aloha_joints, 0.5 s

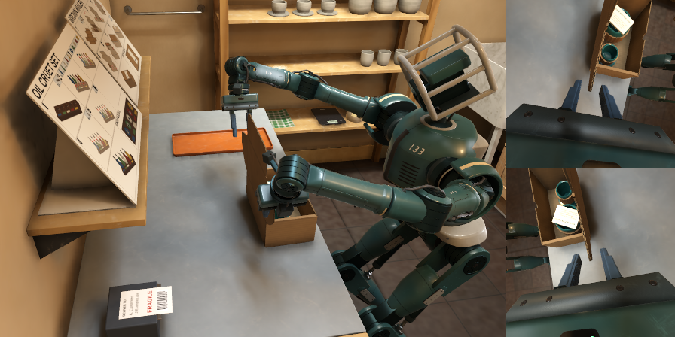R joints 104 32 -78 53 -65 100 -61, 580 -195 1044, 1 49 -87, 100 0 1, 37. L joints 114 33 -102 52 -47 93 -67, 579 203 1042, 0 -49 -87, -100 0 0, 34. Torso joints 263. Base. Camera 834 1012 1728, -20 -81 -55, -98 22 3
[1.993, 0.572, -1.776, 0.904, -0.821, 1.626, -1.166, 0.31, 1.816, 0.562, -1.355, 0.917, -1.136, 1.742, -1.064, 0.33, 0.263, 0.000, 0.000, 0.000]

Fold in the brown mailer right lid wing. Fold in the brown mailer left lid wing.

[1.997, 0.537, -1.770, 0.961, -0.821, 1.559, -1.069, 0.26, 1.828, 0.519, -1.386, 0.960, -1.112, 1.679, -0.990, 0.27, 0.264, 0.000, 0.000, 0.000]
